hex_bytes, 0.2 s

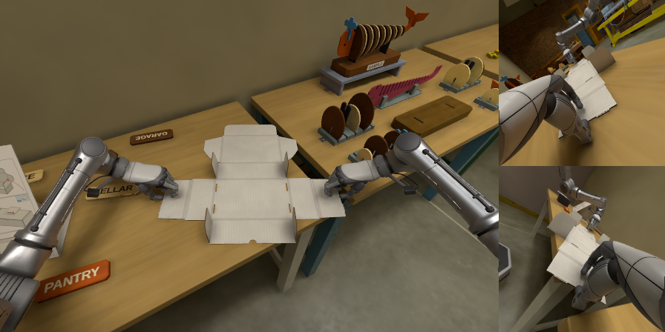R 266 627 455, -29 96 0, -96 -29 3, 14, tips 16 29 123, 18 70 124, 7 47 80, -11 43 71. L -252 625 449, 29 96 2, -96 29 -5, 14, tips 16 -29 123, 18 -70 124, 7 -47 80, -11 -43 71. Base. Head 0 47. Camera 636, 0 73 68, 100 0 0

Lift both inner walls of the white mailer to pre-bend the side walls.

7FC83678F7017F47FAFFF80E80E7FF8008008008008008008008008007FE7D578B9017FE819FFF7FE7ED804800800800800800800800800800800800800800800
